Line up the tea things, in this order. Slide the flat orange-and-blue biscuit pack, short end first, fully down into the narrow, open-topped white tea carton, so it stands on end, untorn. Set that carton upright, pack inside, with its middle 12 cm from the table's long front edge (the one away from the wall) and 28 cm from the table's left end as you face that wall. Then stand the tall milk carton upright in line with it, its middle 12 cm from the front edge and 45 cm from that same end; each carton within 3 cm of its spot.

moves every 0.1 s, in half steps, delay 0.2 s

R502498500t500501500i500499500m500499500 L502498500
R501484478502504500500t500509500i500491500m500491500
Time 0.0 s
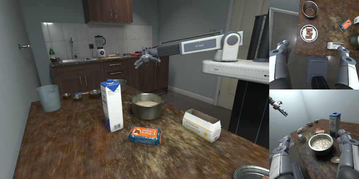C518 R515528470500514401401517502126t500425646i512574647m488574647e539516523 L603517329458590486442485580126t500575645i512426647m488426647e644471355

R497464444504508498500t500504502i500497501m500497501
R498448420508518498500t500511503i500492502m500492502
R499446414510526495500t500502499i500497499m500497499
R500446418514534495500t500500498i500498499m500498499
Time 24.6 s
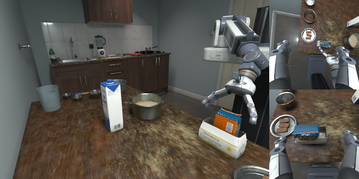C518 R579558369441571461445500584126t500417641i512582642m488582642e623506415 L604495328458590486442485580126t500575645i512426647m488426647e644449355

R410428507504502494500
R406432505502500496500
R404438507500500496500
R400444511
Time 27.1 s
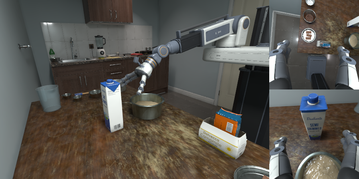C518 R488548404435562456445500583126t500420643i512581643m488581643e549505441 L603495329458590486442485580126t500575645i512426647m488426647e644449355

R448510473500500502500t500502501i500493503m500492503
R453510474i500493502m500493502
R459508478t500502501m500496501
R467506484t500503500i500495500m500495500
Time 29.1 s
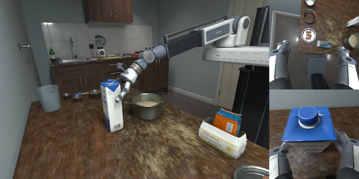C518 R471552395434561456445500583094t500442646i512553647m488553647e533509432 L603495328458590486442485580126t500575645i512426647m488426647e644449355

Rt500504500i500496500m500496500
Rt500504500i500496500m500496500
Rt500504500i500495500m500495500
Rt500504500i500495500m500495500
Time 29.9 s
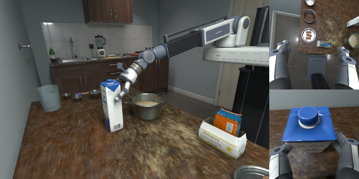C518 R471552395434561456445500583075t500451646i512543647m488543647e533509432 L603495328458590486442485580126t500575645i512426647m488426647e644449355

Rt500499500i500495500m500495500
Ri500495500m500495500
Ri500495500m500495500
Ri500495500m500495500
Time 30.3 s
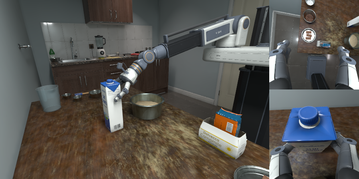C518 R471552395434561456445500583068t500452646i512537647m488537647e533509432 L603495328458590486442485580126t500575645i512426647m488426647e644449355

Ri500495500m500495500
Rt500505499i500497499m500497499
Rt500514499i500491498m500491498
Rt500523497i500485497m500485497
Rt500525497i500482496m500482496
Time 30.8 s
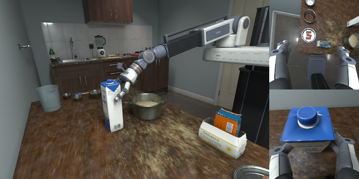C518 R471552395434561456445500583065t500452646i512534647m488534647e533509432 L603495329458590486442485580126t500575645i512426647m488426647e644449355

Rt500525496i500480495m500480495
hold
hold
hold
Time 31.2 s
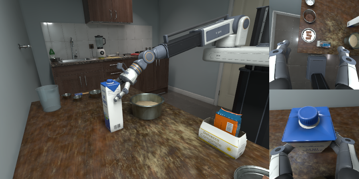C518 R471553395434561456445500583062t500455645i512534646m488533646e533509432 L603495328458590486442485580126t500575645i512426647m488426647e644449355

hold
R504494502
hold
hold
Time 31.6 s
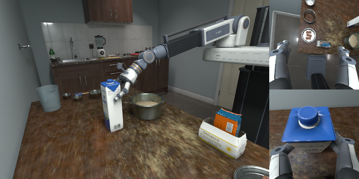C518 R471553395434561456445500583061t500455645i512533646m488533646e533509432 L603495328458590486442485580126t500575645i512426647m488426647e644449355

hold
R506476500
R514458495500498500500
R535450480500492500500
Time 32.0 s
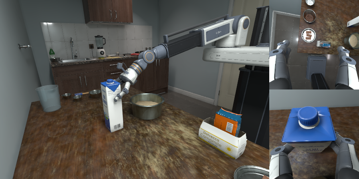C518 R471552395434561456445500583061t500455645i512533646m488533646e534509432 L603495328458590486442485580126t500575645i512426647m488426647e644449355

R562456467500486500500
R576472456498476500500
R576484456498466500500
R574494456500462500500
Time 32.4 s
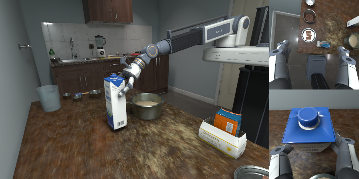C518 R480545389438562452439500579061t500455645i512533646m488533646e541502430 L603495328458590486442485580126t500575645i512426647m488426647e644449355

R574494458500462500500
R578494464498462500500
R581494472498462500500
R583494480500460500500
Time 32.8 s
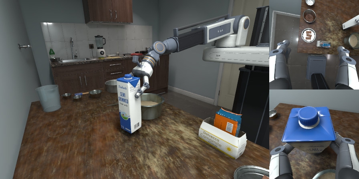C518 R493545381450562439423500563061t500455645i512533646m488533646e546502430 L603495328458590486442485580126t500575645i512426647m488426647e644449355

R586494489500460498500
R586492503498462498500
R585492516498462498500
R582494530500462500500
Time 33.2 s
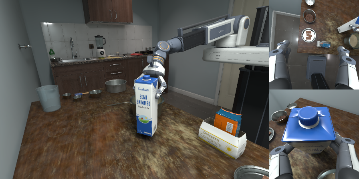C518 R513545376471562427407500537061t500455645i512533646m488533646e553502434 L603495328458590486442485580126t500575645i512426647m488426647e644449355

R578494538500462500500
R575494546500462498500
R573494550500462498500
R575496558500464498500
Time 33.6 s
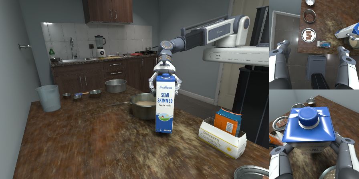C518 R528545380488562422401499514061t500455645i512533646m488533646e557501440 L603495328458590486442485580126t500575645i512426647m488426647e644449355

R579498560500468498500
R575504558500480498500
R565510547
R540508530500498498500
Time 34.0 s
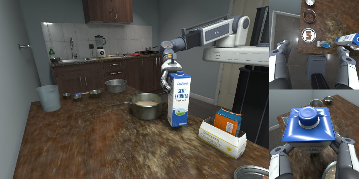C518 R545545392510561422401499487061t500455645i512533646m488533646e563502451 L603495328458590486442485580126t500575645i512426647m488426647e644449355

hold
hold
hold
hold
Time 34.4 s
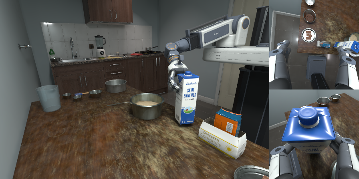C518 R552547397511561422401500486061t500455645i512533646m488533646e568503454 L603495328458590486442485580126t500575645i512426647m488426647e644449355

hold
R502504502
R502516502
R502520504
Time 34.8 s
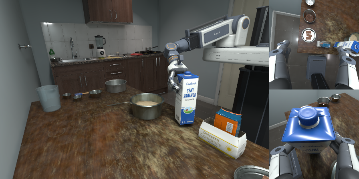C518 R552547397511561422401500485061t500455645i512533646m488533646e567503454 L603495328458590486442485580126t500575645i512426647m488426647e644449355

R502514504
R502504504
R502498502
hold
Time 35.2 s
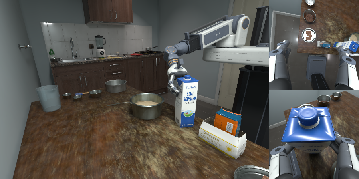C518 R552552397511561422401500486061t500455645i512533646m488533646e567507454 L603495328458590486442485580126t500575645i512426647m488426647e644449355

hold
R502498502t500513499i500490498m500490498
Rt500499500i500499500m500499500
R502496502t500498500i500501500m500501500
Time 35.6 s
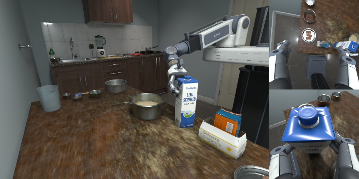C518 R552552397511561422401500486061t500455645i512533646m488533646e567507454 L603495328458590486442485580126t500575645i512426647m488426647e644449355

Rt500498500i500503500m500503500
Rt500498500i500504500m500504500
R500498502t500493500i500513500m500512500
R499494518t500485500i500520500m500521500
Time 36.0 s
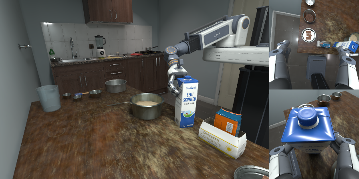C518 R552552397511561422401500486067t500452645i512536646m488536646e567507454 L603495329458590486442485580126t500575645i512426647m488426647e644449355

R496490538t500486500i500522500m500522500
R493484558t500490500i500515500
R490478571t500498500
R490466577
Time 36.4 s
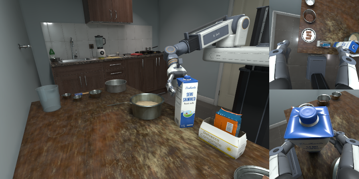C518 R551551402511561422401500486101t500438646i512556647m488556647e567505460 L603495328458590486442485580126t500575645i512426647m488426647e644449355

R490456575t500502500
R492446567
R493442554
R496460532
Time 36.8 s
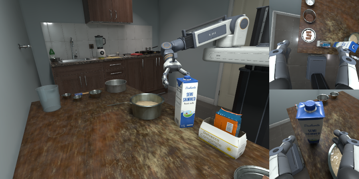C518 R549544417511561422401500486105t500438646i512561647m488560647e566499472 L603495329458590486442485580126t500575645i512426647m488426647e644449355

R499482512
hold
hold
hold
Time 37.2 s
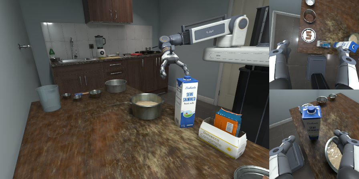C518 R548537423511561422401500485105t500438646i512561647m488560647e566495475 L603495329458590486442485580126t500575645i512426647m488426647e644449355

hold
R502500500
R500500500
hold
R500498500
hold
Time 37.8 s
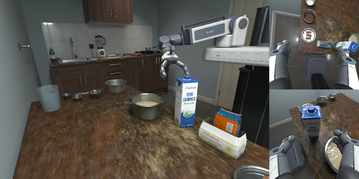C518 R548537423511561422401500485105t500438646i512561647m488560647e566495475 L603495329458590486442485580126t500575645i512426647m488426647e644449355

hold
hold
hold
hold
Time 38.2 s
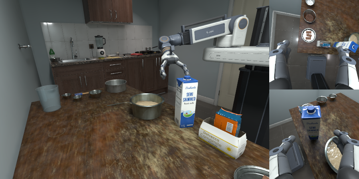C518 R548537423511561422401500485105t500438646i512561647m488560647e565495475 L603495329458590486442485580126t500575645i512426647m488426647e644449355

hold
hold
hold
hold
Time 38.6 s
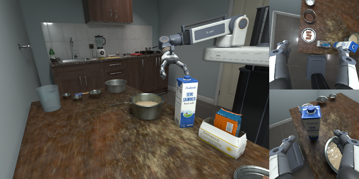C518 R548537423511561422401500485105t500438646i512561647m488560647e565495475 L603495329458590486442485580126t500575645i512426647m488426647e644449355

done
